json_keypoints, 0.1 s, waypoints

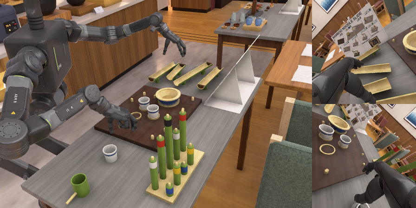R 367 -248 99, 0 0 -100, 98 21 0, 72, tips 15 3 125, 24 90 125, 6 90 125, -10 40 66, -22 39 59. L 610 353 175, 0 0 -100, -93 36 0, 96, tips 15 12 123, 21 -106 124, 4 -106 125, -13 -107 122, -28 -104 102. Base. Camera 566 -1156 801, -5 84 -54, 100 1 -6
{"right": {"points": [367.0, -249.0, 219.0, 322.0, -258.0, 99.0, 412.0, -239.0, 99.0], "thumb": [15.2, 3.3, 124.5], "index": [23.9, 90.1, 125.5], "middle": [6.3, 90.4, 125.3], "ring": [-9.7, 40.2, 65.7], "little": [-21.6, 39.3, 59.4]}, "left": {"points": [609.7, 353.1, 294.6, 555.3, 373.5, 174.6, 663.8, 332.3, 174.6], "thumb": [15.0, 12.0, 123.1], "index": [21.1, -105.7, 124.2], "middle": [4.0, -106.2, 125.3], "ring": [-12.5, -106.9, 121.5], "little": [-28.1, -104.4, 102.2]}, "base": [0.0, 0.0, 0.000]}

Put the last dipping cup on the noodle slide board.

{"right": {"points": [330.2, -309.8, 206.0, 284.6, -315.1, 86.1, 375.5, -304.4, 86.0], "thumb": [15.4, 3.9, 124.6], "index": [23.8, 90.2, 125.0], "middle": [6.1, 90.6, 125.2], "ring": [-9.8, 40.2, 65.7], "little": [-21.4, 39.1, 59.2]}, "left": {"points": [609.1, 352.6, 294.9, 555.1, 373.3, 174.8, 663.6, 332.2, 175.0]}, "base": [0.0, 0.3, 0.000]}
